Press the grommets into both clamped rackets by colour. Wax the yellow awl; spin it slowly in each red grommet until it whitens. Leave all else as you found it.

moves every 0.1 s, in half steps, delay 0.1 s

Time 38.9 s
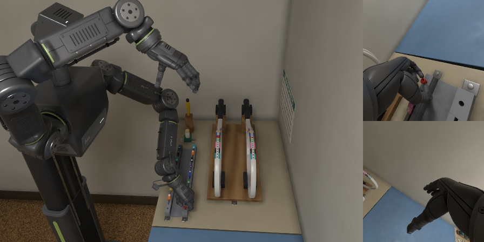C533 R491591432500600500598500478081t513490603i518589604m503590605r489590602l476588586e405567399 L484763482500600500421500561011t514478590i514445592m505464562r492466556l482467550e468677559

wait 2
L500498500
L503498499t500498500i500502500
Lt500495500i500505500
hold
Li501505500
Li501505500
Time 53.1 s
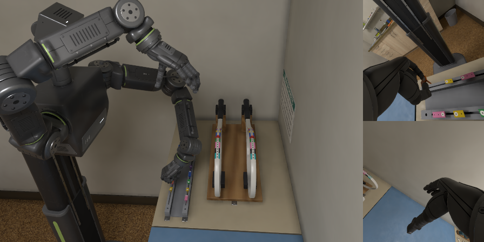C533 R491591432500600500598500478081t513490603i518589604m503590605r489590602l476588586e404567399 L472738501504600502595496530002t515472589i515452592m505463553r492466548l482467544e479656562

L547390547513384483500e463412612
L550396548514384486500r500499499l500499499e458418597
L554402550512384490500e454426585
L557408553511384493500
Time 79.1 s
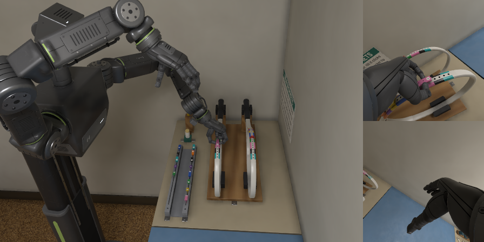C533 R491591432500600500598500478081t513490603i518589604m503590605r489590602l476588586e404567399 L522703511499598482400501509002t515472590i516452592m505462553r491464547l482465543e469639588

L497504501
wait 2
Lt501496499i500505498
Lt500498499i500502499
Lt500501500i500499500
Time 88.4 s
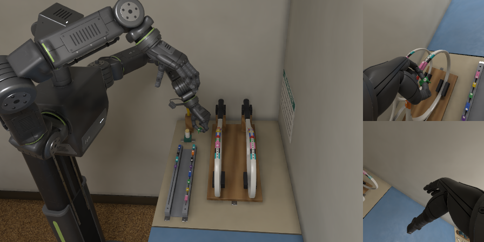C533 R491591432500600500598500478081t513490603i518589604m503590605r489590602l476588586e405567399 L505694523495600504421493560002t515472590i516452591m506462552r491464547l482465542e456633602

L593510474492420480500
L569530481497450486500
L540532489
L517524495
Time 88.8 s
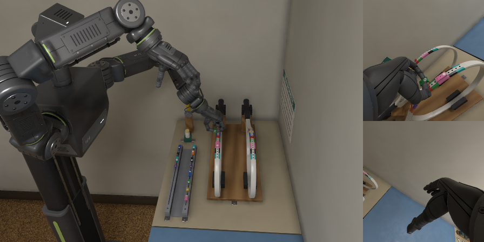C533 R491591432500600500598500478081t513490603i518589604m503590605r489590602l476588586e405567399 L521694519505600499401505516002t515472590i516452591m506462552r491464547l482465542e466635593

hold
hold
hold
hold
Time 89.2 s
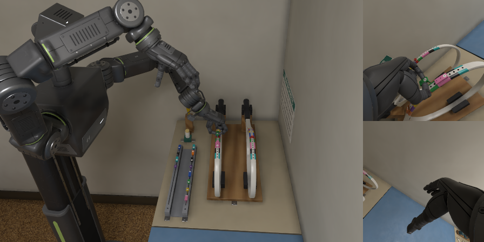C533 R490591432500600500598500478081t513490603i518589604m503590605r489590602l476588586e404567399 L523696519506600499401506514002t515472590i516452591m506462552r491464547l482465542e468636590

hold
hold
L498502499499498497500i500506497r500499500
L499506497496494494500t501494497
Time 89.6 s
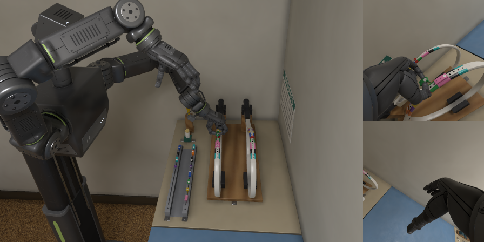C533 R491591432500600500598500478081t513490603i518589604m503590605r489590602l476588586e405567399 L523696518506600500401506514002t515472590i516452591m506462552r491464547l482465542e468636590

L497510497496492492500i501506497
L497512497
L496512499
L498514499
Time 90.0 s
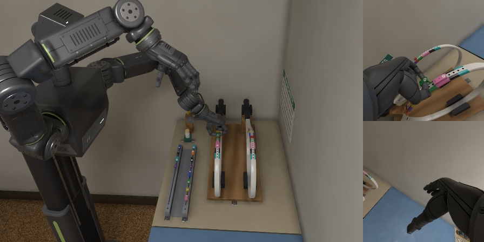C533 R491591432500600500598500478081t513490603i518589604m503590605r489590602l476588586e405567399 L523698518509600498401509510002t515472590i515452591m506462552r491464547l482465542e468638590

L498514499
L498514499
L498514499
L498514499
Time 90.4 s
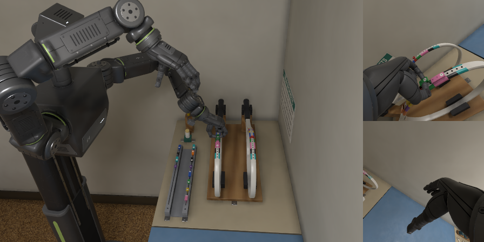C533 R491591432500600500598500478081t513490603i518589604m503590605r489590602l476588586e405567399 L523701518509600498401510510002t515472590i515452591m506462552r491464547l482465542e468639590

L498514499
L498514499
L498510499498500499500
L498506499
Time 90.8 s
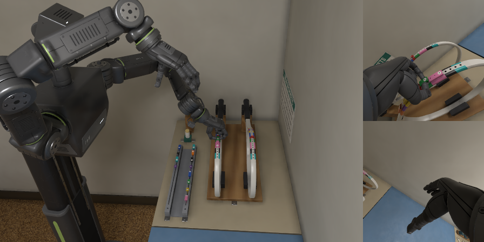C533 R490591432500600500598500478081t513490603i518589604m503590605r489590602l476588586e405567399 L523703518509600498401510510002t515472589i515452591m506462552r491464547l482465542e468640589

hold
hold
Lt501496499i501505498
Lt500499500i500502500
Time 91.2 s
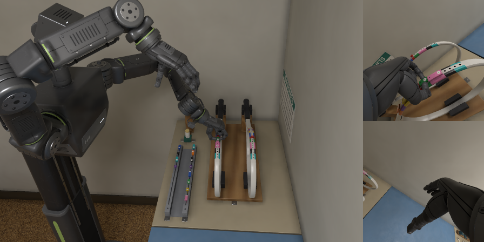C533 R490591432500600500598500478081t513490603i518589604m503590605r489590602l476588586e405567399 L523703518510599497401510510002t515472589i515452591m506462552r491464547l482465542e468641589

Lt500501500i500499500
Lt500502500
Lt500502500i500498499
Lt500503500i500498499
Lt500506501i499493500m500500502r500501501l500500501
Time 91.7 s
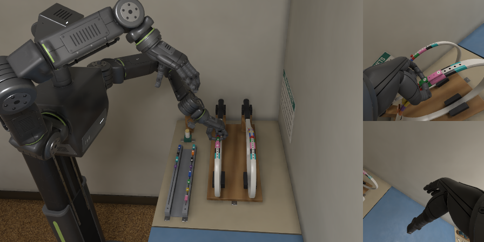C533 R491591432500600500598500478081t513490603i518589604m503590605r489590602l476588586e405567399 L523703518510600497401510510005t515474589i515451592m506462552r491464547l482465542e468641589

Lt499509501i499491500m500501505l501502502
Lt499509501r500502505l500501503
Lt499504501m500500505r500501503l501502503
Lt500498501m500500505r500502504l500501504
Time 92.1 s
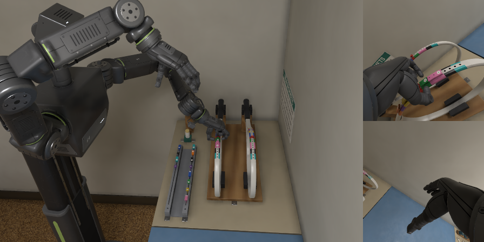C533 R491591432500600500598500478081t513490603i518589604m503590605r489590602l476588586e405567399 L523704518510600497401510510016t514481590i514443591m506463556r491465548l482466544e468641589

L497496501
L497492501m500500503r500501503l500500503
L496482501
L494472500
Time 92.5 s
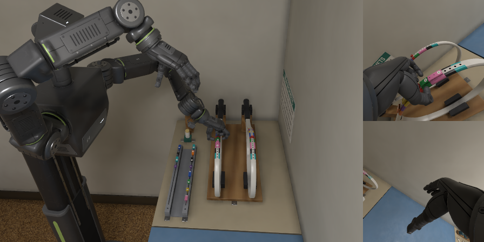C533 R491591432500600500598500478081t513490603i518589604m503590605r489590602l476588586e405567399 L523703518510600497401510510017t514481591i514441591m505463561r492467553l482467548e468641590

L482454504r500499501e491478514
L462442512496500501500e476472530
L427446531489500502500r500499501e446474559
L397464549480500503500e412486583
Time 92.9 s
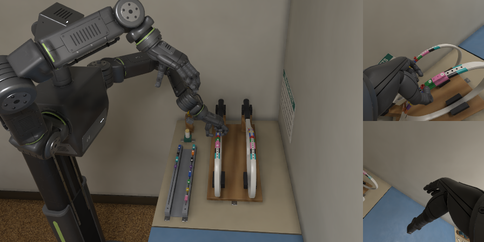C533 R491591432500600500598500478081t513490603i518589604m503590605r489590602l476588586e404567399 L521697519510599497401510510016t514481591i514441591m505463562r492466555l482467549e466638592

L380502565471502504500e385494594
L376536570464502506500
L383570570461502507500
L393592565463502508500
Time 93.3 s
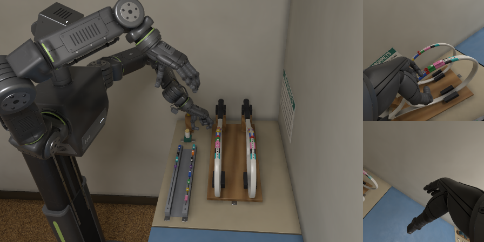C533 R491591432500600500598500478081t513490603i518589604m503590605r489590602l476588586e404567399 L508694526509599486401510509016t514481591i514441591m505463562r492466555l482467549e451636605

L401610560472502507500
L410620552483504506500
L417628546496504505500
L425632543505504504500
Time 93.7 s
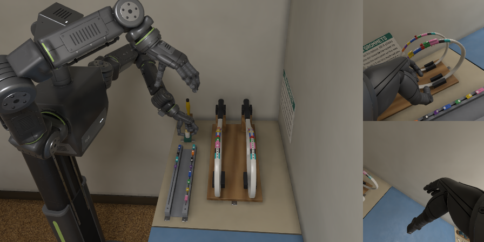C533 R490591432500600500598500478081t513490603i518589604m503590605r489590602l476588586e405567399 L490711536505594467401509508016t514481591i514441591m505463562r492466555l482467549e435637613

L433638537515504501500
L440640531521504501500
L448642526523504500500e552570464
L456638520522502499500e554574458
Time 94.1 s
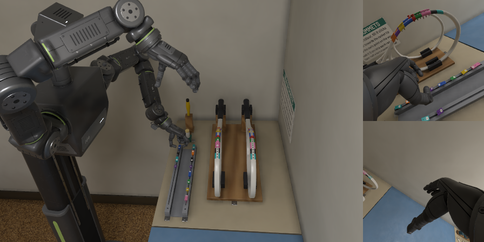C533 R491591432500600500598500478081t513490603i518589604m503590605r489590602l476588586e405567399 L479733543503596472401506511016t514481591i514441591m505463562r492466555l482467550e437643611

L469622514515502499500
L479598510
L488574504507500498500
L493556502t500497500i500502501
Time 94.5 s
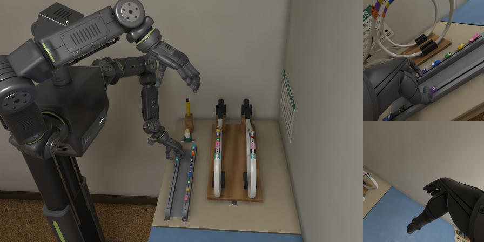C533 R491591432500600500598500478081t513490603i518589604m503590605r489590602l476588586e405567399 L474753546503598481401505512016t514481591i514441591m505463562r492466555l482467549e444654605

L496540499503500499500t500498499i500502500
L496528499t500495499i500504499m500500498r500500498l501500499
L498518499t500500499i500501500m500501500r500501500l500500501
L498512499t500499499i500503499m500501500r500500499l501500500
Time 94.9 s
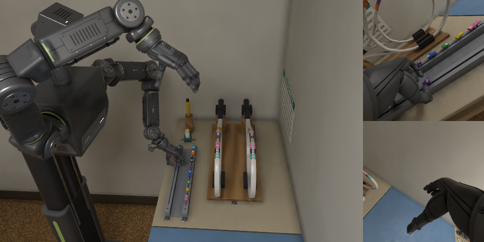C533 R491591432500600500598500478081t513490603i518589604m503590605r489590602l476588586e405567399 L473761546504598482401506512012t514478590i514443591m506463562r492466555l482467549e446659602

Lt500501501i500500501m500500501r500500501l500500501
Lt500500501i500502500
Li500499501
hold
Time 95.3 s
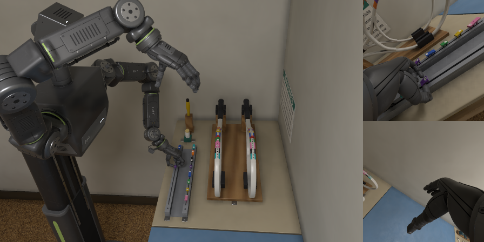C533 R491591432500600500598500478081t513490603i518589604m503590605r489590602l476588586e405567399 L473762546504598482401506513011t514477591i515444592m506463562r492466555l482467550e446660601

Li500499500
hold
hold
hold
hold
L501498498
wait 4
Lt501495500i501505500
hold
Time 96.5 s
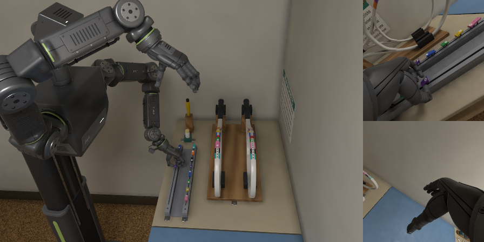C533 R491591432500600500598500478081t513490603i518589604m503590605r489590602l476588586e405567399 L474762546504598482401506512011t514477591i515444592m506463562r492466555l482467550e446660601

Li500505500
Lt500498500i500505500
Li500505500
Lt500503499i500501499
